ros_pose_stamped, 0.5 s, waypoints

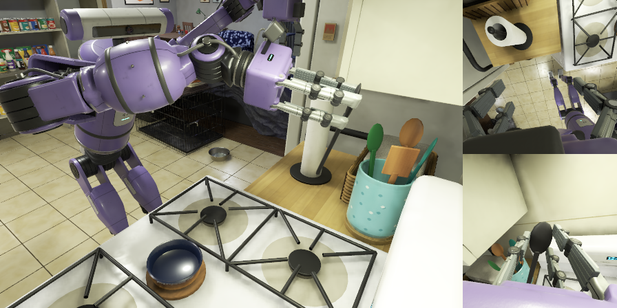R 875 -93 1305, 93 30 -20, 19 -88 -44, 41. L 584 220 1297, 0 0 -100, 0 -100 0, 128. Camera 1001 -586 1453, -52 71 -48, 80 59 1
right_pose: {position: {x: 0.8747, y: -0.0928, z: 1.3052}, orientation: {x: -0.771, y: 0.056, z: -0.587, w: 0.239}}
right_gripper: {position: 0.0408}
left_pose: {position: {x: 0.5836, y: 0.2197, z: 1.2968}, orientation: {x: 1.000, y: 0.001, z: 0.000, w: 0.001}}
left_gripper: {position: 0.1280}

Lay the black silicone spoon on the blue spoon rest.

right_pose: {position: {x: 0.8171, y: -0.1780, z: 1.2387}, orientation: {x: -0.921, y: 0.010, z: -0.363, w: 0.144}}
right_gripper: {position: 0.0317}
left_pose: {position: {x: 0.5835, y: 0.2197, z: 1.2969}, orientation: {x: 1.000, y: 0.001, z: 0.000, w: 0.001}}
